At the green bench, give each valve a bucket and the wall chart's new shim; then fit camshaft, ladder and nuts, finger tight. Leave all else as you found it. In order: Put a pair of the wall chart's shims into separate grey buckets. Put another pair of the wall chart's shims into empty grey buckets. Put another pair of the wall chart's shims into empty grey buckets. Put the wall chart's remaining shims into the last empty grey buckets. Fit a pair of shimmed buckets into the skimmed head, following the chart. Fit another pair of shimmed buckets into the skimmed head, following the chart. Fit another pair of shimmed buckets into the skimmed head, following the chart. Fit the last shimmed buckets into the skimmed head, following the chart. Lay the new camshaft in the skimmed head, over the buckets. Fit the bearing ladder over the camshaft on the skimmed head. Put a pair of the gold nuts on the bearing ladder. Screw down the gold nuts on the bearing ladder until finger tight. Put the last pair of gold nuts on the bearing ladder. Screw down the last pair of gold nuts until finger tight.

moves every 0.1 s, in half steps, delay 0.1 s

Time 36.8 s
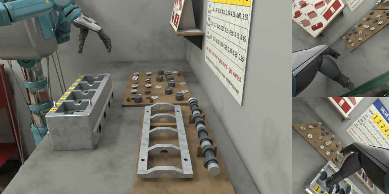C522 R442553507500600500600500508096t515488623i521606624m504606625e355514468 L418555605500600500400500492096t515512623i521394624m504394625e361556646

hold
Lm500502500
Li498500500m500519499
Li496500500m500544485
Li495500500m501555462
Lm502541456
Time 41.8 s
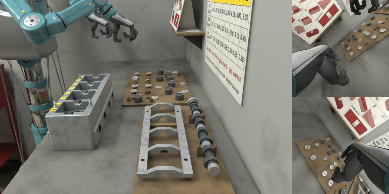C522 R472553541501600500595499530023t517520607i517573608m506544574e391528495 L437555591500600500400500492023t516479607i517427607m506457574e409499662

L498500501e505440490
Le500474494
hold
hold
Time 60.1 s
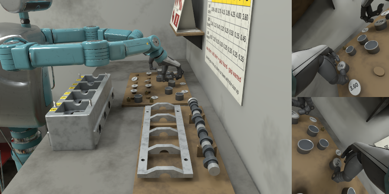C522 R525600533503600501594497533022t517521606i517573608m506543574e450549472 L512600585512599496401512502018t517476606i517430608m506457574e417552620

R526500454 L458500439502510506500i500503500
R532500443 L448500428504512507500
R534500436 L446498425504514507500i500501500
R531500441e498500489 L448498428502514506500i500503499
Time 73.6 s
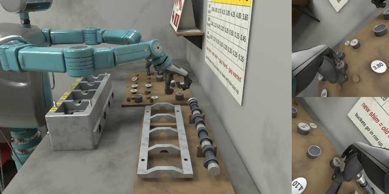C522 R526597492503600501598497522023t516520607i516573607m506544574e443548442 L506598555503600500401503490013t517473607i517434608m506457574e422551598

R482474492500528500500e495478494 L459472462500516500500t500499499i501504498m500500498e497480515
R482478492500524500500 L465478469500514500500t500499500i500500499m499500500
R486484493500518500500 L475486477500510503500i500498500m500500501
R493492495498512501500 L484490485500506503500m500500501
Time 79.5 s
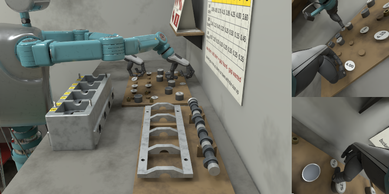C522 R537600540504600499598496482023t516520607i517574607m506544574e463549489 L482605570503600500400503501000t518463607i519447608m506457574e401556620

L495500491t500496500
L494500490t500496499i500501499
L494500490t500500499
L494500490t501498498i501503498m500500499
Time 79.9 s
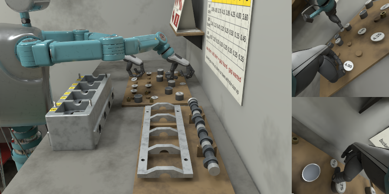C522 R537600540504600499598496482023t516520607i517574607m506544574e463549489 L481605568503600500400503501000t517460607i519448608m506457574e401556619

L494500490t501499499m500500498
L492490491t500503501i500497500
L488480492t499511502i498486501m500499500
L484476490t498518501i497480500m500500502
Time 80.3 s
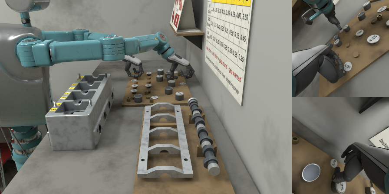C522 R537600540504600499598496482023t516520607i517574607m506544574e463549489 L479603566503600500400503501000t518462607i519447608m506457572e401555619

L482482489t499515499i497482499m500500502
L489492494t500510499
Lt500504499
L500500500i500499500
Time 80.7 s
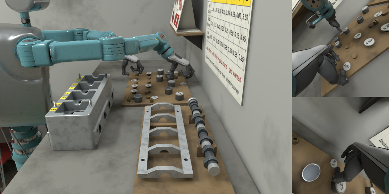C522 R537600540504600499598496482023t516520607i517574607m506544574e463549489 L476600564504600500400504501023t517479606i517427607m506457574e401554620

hold
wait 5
R505512503 L503514497
R508524506 L506526495e502508490
R508530506 L506530495e502508490
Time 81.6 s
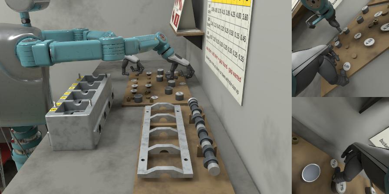C522 R537601540504600499598496482023t516520607i517574607m506544574e463549489 L476601564503600500400503501024t517480606i517426607m506457574e401554619

R505526503 L505524496
R503522503 L502522496
R504516502 L502518499
R500510500
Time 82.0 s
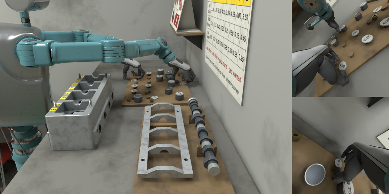C522 R539607541504600499598496482023t516520607i517574607m506544574e462552492 L477607563503600500400503501024t517480606i517426607m506457574e401556618

L500502500
hold
R502504499 Lt500500501
hold
Rt501499500
Rt501503500i500497500 Lt500498500i500502500
R500500500t501505500i501495500 L500500500t501495500i501505500
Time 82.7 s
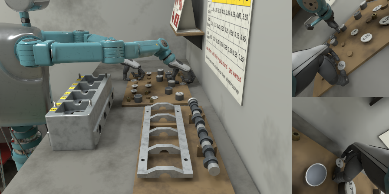C522 R539608541504600500598496482023t516520606i517574607m506544574e462553493 L477608563503600500400503501023t516479606i517426607m506457574e401557618

R500498500 L500498500
R502498499i500495500 Li501504500
Rt500502500i500495500 Lt500498500i500504500
Ri500495500 Li500504500
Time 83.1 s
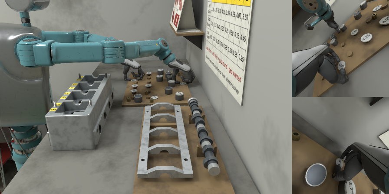C522 R539608541504600499598496482016t517525606i517568607m506544574e462553492 L477608563503600500400503501017t517475606i518431607m506457574e401557618

Rt500499500i500499500 Lt500498500i500504500
Rt500500499i500498499m500500499 Lt500501500i500501500
Rt500503499i501497498m500500497 Lt500498499i500502499m500500498
Rt500505499i501495498 Lt500496498i501504498m500500497
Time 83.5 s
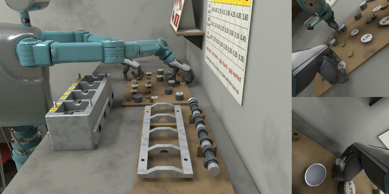C522 R539607541504600499598496482015t517525606i517566608m506543574e462552492 L477608563503600500400503501015t517475607i517434608m506457574e401557618

Rm500500497 Lm500500497
R498500501t500505498i501493498m500500497 L500498500t500494498i501507498m500500497
R490494504500496503500m500500497 L499488498m500500497
R477484510500492503500i501493497m500500497 L498474501m500500497
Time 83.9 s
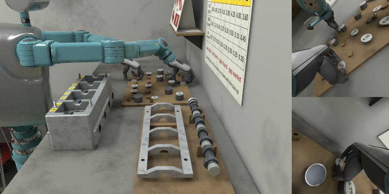C522 R539607541504600499598496482014t517526607i518566608m506544570e462552492 L477608563503600500400503501014t517474606i517433608m506457571e401557618

R462472517500486500500m500500497 L500466524500502500500i501507497m500500497
R447462525500480500500e501472462 L502464548
R437456528500478500500m500500497e500468460 L505460570500504500500m500500497
R433454529500476500500e500470466 L504458575
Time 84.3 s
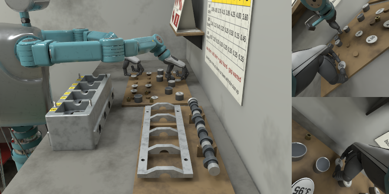C522 R531602545504600500600496492014t517526607i517566608m506544566e463549486 L477601568503600500400503501014t517474607i517434608m506457567e400554622

R437456528500476500500 L503460574500502500500m500500497
R444460524500480503500m500501498 L504464565500502500500
R459472517500486503500 L504474547
R474482512501490502500 L502482530500502500500m500499499
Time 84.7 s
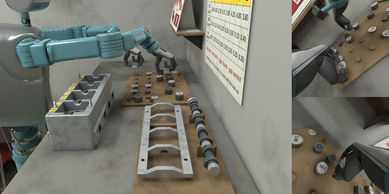C522 R518593551504600500600496508014t517526607i517566608m506544564e462543480 L478593583504600500400504504014t517474607i517434608m506456564e395550631

R487492506 L502492514
hold
L500500500
hold
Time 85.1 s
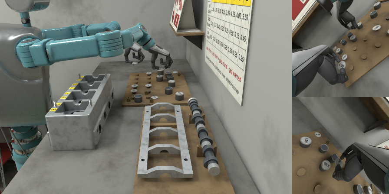C522 R514590552503600501599497513015t517526607i517566608m506545563e462542479 L479590588504600500400504505015t517474607i517434608m506456563e394549633

B500500499
B500502493
B501504482
B502507469
R502500499 B502510457
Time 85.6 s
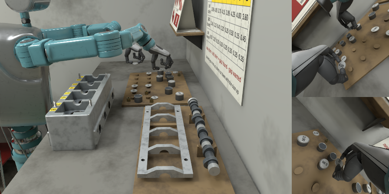C522 R514590548503600501599497510015t517526607i517566608m506545563e461542477 L480590585504600500400504507015t517474607i517434608m506456563e397549632

B502512446
B503514438
B504515432
B504516428
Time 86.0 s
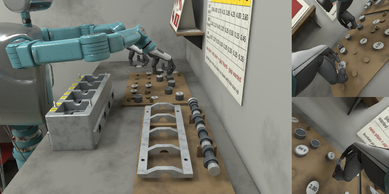C522 R514590525503600500600497494015t517526607i517566608m506545563e450542463 L486590566503600499403504523015t517474607i517434608m506456563e411549626

B504517427
B504517428
B504515432
B503514437
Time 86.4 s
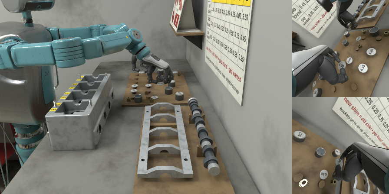C522 R508590492503600500596497472015t517526607i517566608m506545563e431542446 L489590539503600498410503544015t517474607i517434608m506456563e431549615

R500500500498500501500 B503512445
B503510455
B502508466
B501505478
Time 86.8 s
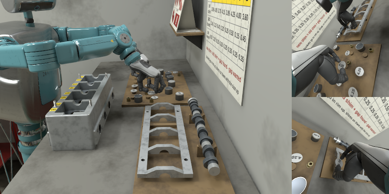C522 R498590469503600499589497455015t517526607i517566608m506545563e415542437 L488590518503600498420503559015t517474607i517434608m506456563e443549602

B500502491
hold
hold
hold
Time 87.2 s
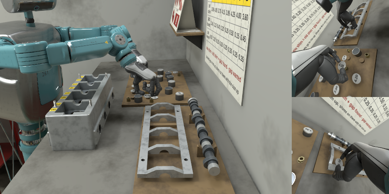C522 R495590463503600499588497452015t517526607i517566608m506545563e411542435 L487590513503600498422504563015t517474607i517434608m506456563e446549600

hold
R497502505500498500500 L510502512
R493504514500496500500 L525504529
R490506522500492500500 L540506550
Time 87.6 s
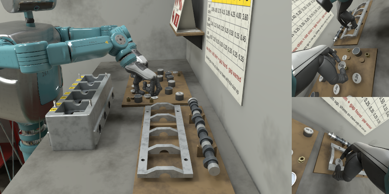C522 R495590464503600498588497452015t517526607i517566608m506545563e411542435 L488591514503600498422504563015t517474607i517434608m506456563e446550600

R485506529500488500500 L553506565500502500500
R479508537500486500500 L563508575
R476510542500484500500 L567510580
R475512548500482500500 L568512581500502500500
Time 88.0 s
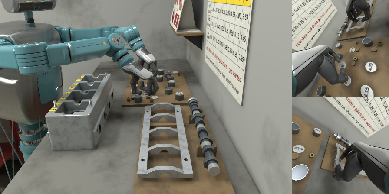C522 R492592470503600498591497459015t517526607i517566608m506545563e410543435 L499592527503600498423503563015t517474607i517434608m506456563e446552608

R472512550501480502500 L568510579e498502525
R474512549501482502500 L568510579
R476512542500484500500 L568508579502500499500
R480510535500486500500e501498502 L563510575
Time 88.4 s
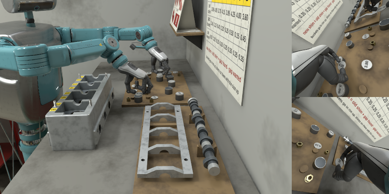C522 R486594480503600499596497472015t517526607i517566608m506545563e410544434 L513594544502600498423503564015t517474607i517434608m506456563e445553614

R485508529501488502500 L556510568500502500500
R490504522501492502500 L543506550
R493502514500496500500 L527504532
R495502507500498500500 L513502515502500499500
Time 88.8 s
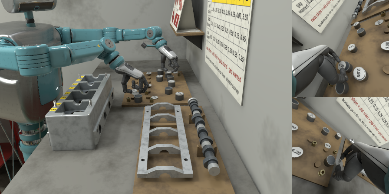C522 R483596487502600499598497481015t517526607i517566608m506545563e410544435 L525596558502600497424503565015t517474607i517434608m506456563e445554613

hold
R500500500
hold
hold
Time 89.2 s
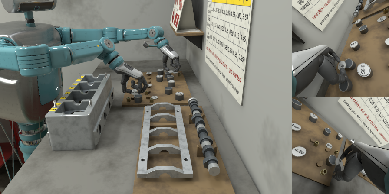C522 R482596488502600500598497481015t517526607i517566608m506545563e410545435 L527597560502600498424503565015t517474607i517434608m506456563e445554612

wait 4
R507508508 L496506493
R513514515 L493512482
R516518518 L491518481
R512518514 L491518484
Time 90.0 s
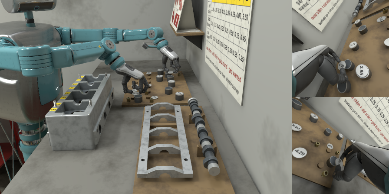C522 R483598489502600500598498482015t517526607i517566608m506545563e412545436 L526598559503600498424503565015t517474607i517434608m506456563e445555612

R508516509 L495516491
R504512505t500504498i501495498 L499512496t500496499i501506497
Rt500501499i500498499 Lt500499500i500502499
Rt500499500i500501500 L500500500t500501500i500499500
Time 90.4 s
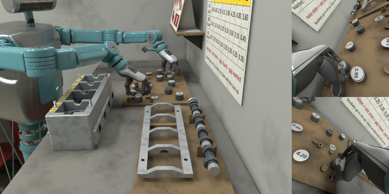C522 R485601491503600499598497481015t517526607i517566608m506545563e414547439 L525601556502600498424503565015t517474607i517434608m506456563e445557611

R500500500t500498500 L500496500i500498500
R500496500t500497500i500502500 L500494500t500502500i500497500
Rt500497500i500504500m500500501 Lt499504500i499495500m500501504
Ri499505500m500499505 Lm500500506
